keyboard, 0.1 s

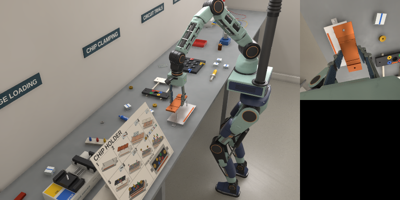R 122 923 1396, 1 100 1, -88 0 47, 57. Base. Camera 1011, -2 55 84, 100 4 0

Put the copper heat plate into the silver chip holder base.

> d8 f1 s5 x9
